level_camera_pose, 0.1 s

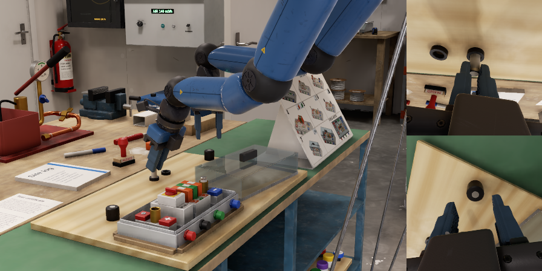R 9 404 1608, 0 100 -1, 99 0 10, 49. L -132 438 1428, -33 90 27, -64 0 -77, 13. Base. Camera 498, 0 25 97, 100 1 0
R502601652500600499599500510049 L467609607467590527436500423013 B500500500

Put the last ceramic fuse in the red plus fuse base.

L467607606466590527436500423000
